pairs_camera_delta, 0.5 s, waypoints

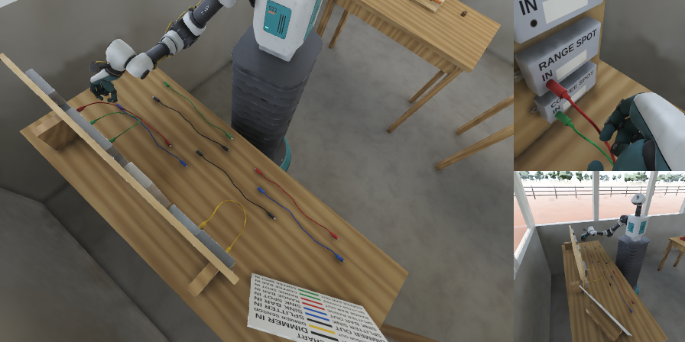R -593 -273 963, -13 78 62, -94 -29 18, 12, tips 17 28 107, 17 67 108, 6 43 74, -10 40 66, -21 39 60. Base. Camera 1009, 11 -38 -92

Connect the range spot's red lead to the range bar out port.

position x=+113 y=+57 z=+54 rotation rx=+5.0 ry=-16.2 rz=-26.3 grip=+1 thumb thumb_x=+0 thumb_y=+0 thumb_z=+0 index index_x=+0 index_y=+0 index_z=+0 middle middle_x=+0 middle_y=+0 middle_z=+0 ring ring_x=+0 ring_y=+0 ring_z=+0 little little_x=+0 little_y=+0 little_z=+0 | base forward=+0 left=+0 turn_left=+0.0
